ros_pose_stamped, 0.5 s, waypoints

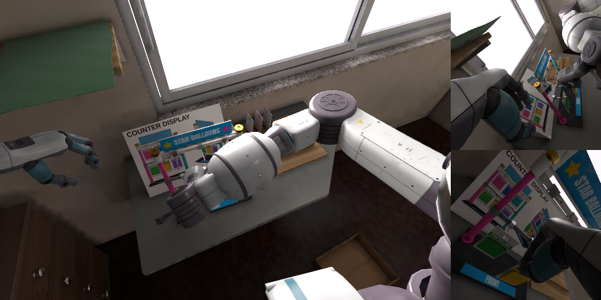R 541 301 175, 16 -28 -95, 99 2 16, 0, tips 21 48 153, 25 65 155, 9 56 78. L 524 590 417, 14 -15 -98, -67 72 -20, 36, tips 22 -30 153, 34 -86 155, 9 -86 154. Base. Camera 132 279 865, 63 -9 -77, -20 -98 -5
right_pose: {position: {x: 0.5414, y: 0.3006, z: 0.1751}, orientation: {x: 0.697, y: 0.698, z: -0.044, w: 0.155}}
right_gripper: {position: 0.0000}
right_thumb: {thumb_x: 0.0214, thumb_y: 0.0478, thumb_z: 0.1532}
right_index: {index_x: 0.0249, index_y: 0.0650, index_z: 0.1552}
right_middle: {middle_x: 0.0088, middle_y: 0.0563, middle_z: 0.0783}
left_pose: {position: {x: 0.5239, y: 0.5902, z: 0.4166}, orientation: {x: -0.365, y: 0.925, z: -0.095, w: 0.037}}
left_gripper: {position: 0.0364}
left_thumb: {thumb_x: 0.0216, thumb_y: -0.0296, thumb_z: 0.1528}
left_index: {index_x: 0.0339, index_y: -0.0865, index_z: 0.1545}
left_middle: {middle_x: 0.0091, middle_y: -0.0862, middle_z: 0.1541}
base: {forward: 0.0000, left: 0.0000, turn_left: 0.000}

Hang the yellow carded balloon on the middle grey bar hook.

right_pose: {position: {x: 0.5537, y: 0.3056, z: 0.1760}, orientation: {x: 0.708, y: 0.688, z: -0.037, w: 0.158}}
right_gripper: {position: 0.0004}
right_thumb: {thumb_x: 0.0232, thumb_y: 0.0566, thumb_z: 0.1507}
right_index: {index_x: 0.0260, index_y: 0.0579, index_z: 0.1521}
left_pose: {position: {x: 0.5232, y: 0.5895, z: 0.4170}, orientation: {x: -0.365, y: 0.925, z: -0.095, w: 0.037}}
left_gripper: {position: 0.0366}
left_thumb: {thumb_x: 0.0214, thumb_y: -0.0297, thumb_z: 0.1528}
left_index: {index_x: 0.0341, index_y: -0.0861, index_z: 0.1545}
left_middle: {middle_x: 0.0085, middle_y: -0.0861, middle_z: 0.1538}
